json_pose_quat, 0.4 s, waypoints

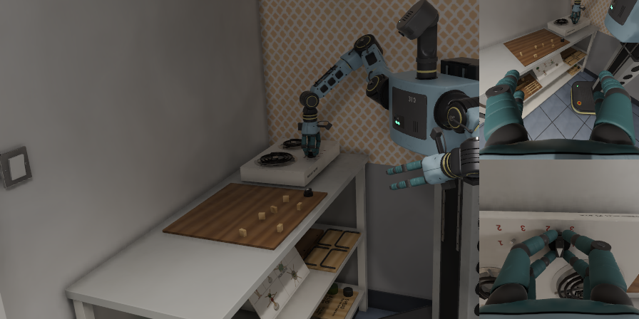R 239 -520 94, 0 0 -100, 67 74 0, 5, tips 19 -10 131, 19 12 131, -19 12 131, -19 -11 131. L 359 422 303, 5 -90 -42, -100 -5 -2, 112, tips 19 66 131, 19 -66 131, -19 -66 131, -19 66 131. Base. Camera 1090 1534 775, -24 -92 -30, -96 28 -9
{"right": {"position": [0.239, -0.520, 0.094], "rotation": [0.001, 0.360, 0.933, -0.002], "gripper": 0.005, "thumb": [0.019, -0.010, 0.131], "index": [0.019, 0.012, 0.131], "middle": [-0.019, 0.012, 0.131], "ring": [-0.019, -0.011, 0.131]}, "left": {"position": [0.359, 0.422, 0.303], "rotation": [0.365, 0.606, -0.587, 0.394], "gripper": 0.112, "thumb": [0.019, 0.066, 0.131], "index": [0.019, -0.066, 0.131], "middle": [-0.019, -0.066, 0.131], "ring": [-0.019, 0.066, 0.131]}, "base": [0.000, 0.000, 0.000]}

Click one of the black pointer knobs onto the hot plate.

{"right": {"position": [0.238, -0.519, 0.076], "rotation": [-0.003, 0.360, 0.933, -0.001], "gripper": 0.000, "thumb": [0.019, 0.002, 0.125], "index": [0.019, -0.007, 0.122], "middle": [-0.019, -0.007, 0.122], "ring": [-0.019, 0.007, 0.122]}, "left": {"position": [0.360, 0.422, 0.303], "rotation": [0.364, 0.607, -0.587, 0.393]}}
